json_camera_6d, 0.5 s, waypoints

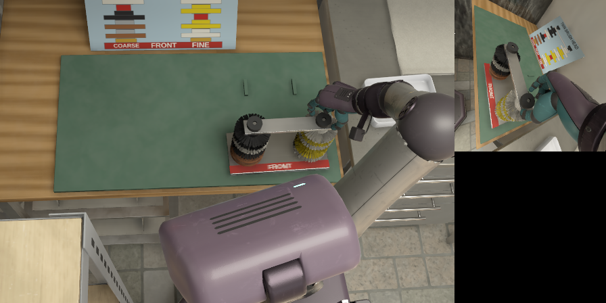R 233 -79 1357, -9 40 91, -81 -57 17, 30, tips 15 16 124, 15 78 126, 7 44 74, -10 41 66, -21 39 60. Base. Camera 1411, 8 -39 -92
{"arm": {"position": [0.233, -0.079, 1.357], "rotation": [-0.583, 0.724, -0.369, -0.808, -0.565, 0.169], "gripper": 0.030, "thumb": [0.015, 0.016, 0.124], "index": [0.015, 0.078, 0.126], "middle": [0.007, 0.044, 0.074], "ring": [-0.010, 0.041, 0.066], "little": [-0.021, 0.039, 0.060]}, "base": [0.000, 0.000, 0.000]}

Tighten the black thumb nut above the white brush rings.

{"arm": {"position": [0.233, -0.079, 1.357], "rotation": [-0.545, 0.750, -0.376, -0.834, -0.530, 0.151], "gripper": 0.004, "thumb": [0.015, 0.028, 0.124], "index": [0.015, 0.063, 0.126], "middle": [0.007, 0.044, 0.075], "ring": [-0.010, 0.041, 0.066], "little": [-0.021, 0.039, 0.060]}, "base": [0.000, 0.000, 0.000]}
